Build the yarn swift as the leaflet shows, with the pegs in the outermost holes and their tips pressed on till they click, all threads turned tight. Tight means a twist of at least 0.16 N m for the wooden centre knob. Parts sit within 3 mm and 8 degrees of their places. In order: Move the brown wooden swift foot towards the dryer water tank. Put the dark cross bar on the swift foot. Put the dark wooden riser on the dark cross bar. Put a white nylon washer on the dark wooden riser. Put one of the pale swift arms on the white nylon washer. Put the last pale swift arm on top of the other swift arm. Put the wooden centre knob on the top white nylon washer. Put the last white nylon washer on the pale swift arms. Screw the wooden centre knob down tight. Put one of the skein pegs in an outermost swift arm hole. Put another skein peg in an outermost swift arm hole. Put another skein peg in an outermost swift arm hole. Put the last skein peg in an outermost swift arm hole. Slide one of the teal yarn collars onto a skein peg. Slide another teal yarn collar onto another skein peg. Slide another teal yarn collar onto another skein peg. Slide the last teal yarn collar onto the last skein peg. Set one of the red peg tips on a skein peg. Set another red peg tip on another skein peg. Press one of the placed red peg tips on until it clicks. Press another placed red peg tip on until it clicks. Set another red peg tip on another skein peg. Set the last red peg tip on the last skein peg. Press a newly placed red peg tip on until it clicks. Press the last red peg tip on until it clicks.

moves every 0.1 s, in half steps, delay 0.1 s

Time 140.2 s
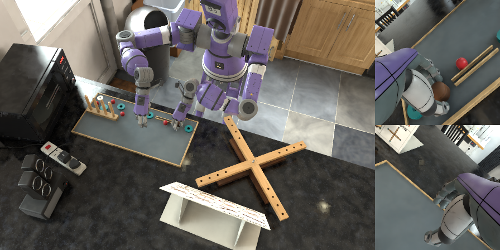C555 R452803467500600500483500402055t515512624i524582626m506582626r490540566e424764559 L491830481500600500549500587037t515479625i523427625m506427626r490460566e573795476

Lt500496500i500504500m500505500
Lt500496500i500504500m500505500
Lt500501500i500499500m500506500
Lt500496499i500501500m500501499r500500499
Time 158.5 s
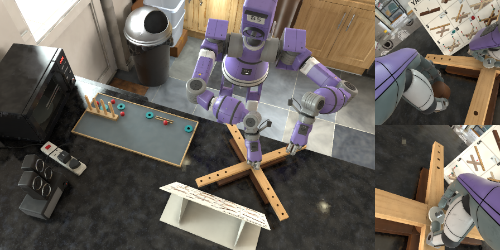C555 R578818417500600500509499400017t517524607i517568608m506544563r490543556e512770484 L615788421500600500535500594026t516474624i524431625m505433626r490457555e681770482

Rt500502499i500497499
Rt500501500i500499500
Rt500499500i500501500
Rt500498500i500502500
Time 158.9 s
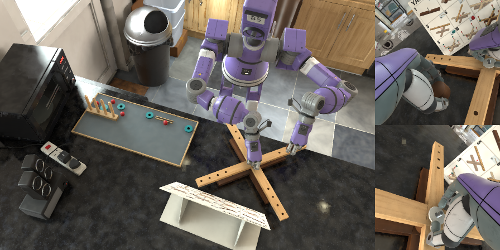C555 R578818417500600500509499400017t517524607i517568608m506544563r490543556e512770484 L615788421500600500535500594026t516474625i524431625m505433626r490457555e681770482

Rt500497500i500503500
Rt499494500i499507500m500499504r500499504
Ri499507499m500500506r500498506 Lt500490498i499506499m501505498
Rm500500506r500497507
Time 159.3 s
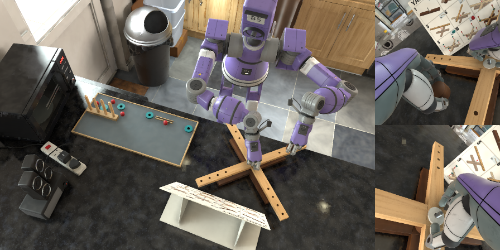C555 R578818417500600500509499400024t516520607i517573608m506544565r490542558e512770484 L615788421500600500535500594026t516474625i524431625m505433626r490457555e681770482

Rm500500506r500499505
Rm500500505r500500504
Rm500500504 Lt500489497
Rr500500502
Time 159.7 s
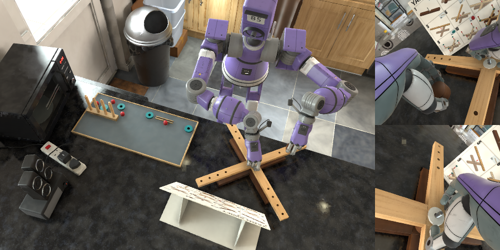C555 R578818417500600500509499400028t516518607i516576607m506544572r490540565e512770484 L615788421500600500535500594027t516474625i524432625m506433626r490457555e681770482

hold
Rm500500501
R494496502
R483488507501502502500
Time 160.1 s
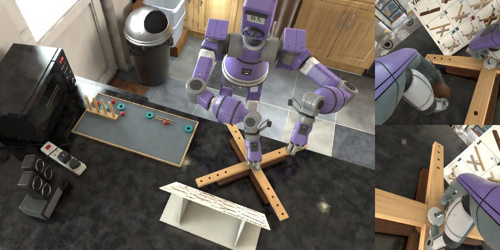C555 R578818417500600500509500400028t516518607i516576607m506544574r490540566e512770484 L615788421500600500535500594026t516474624i524432625m506433626r490457555e681770482

R468478513 L496502501
R445466520500502500500 L484508499
R428456527500504500500e434474528 L466516497500498500500
R419450531502504499500e427470535 L444524494500496500500
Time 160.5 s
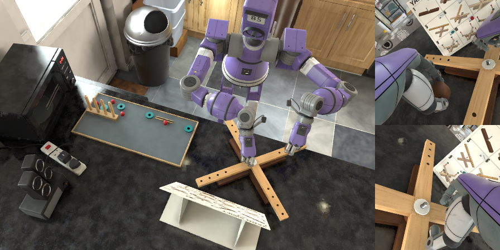C555 R569812421500600499507500400028t516518607i516576607m506544574r490540566e506768486 L612789421500600500534500594026t516474624i524432625m506433626r490457555e680771481

R417452533502504499500e429474539 L429532494500494500500
R413462533503504500500e431482545 L423536492500492500500e443510465
R410472533500504500500e431488552 L418536493500492500500
R409490534500506500500 L418536493499494498500
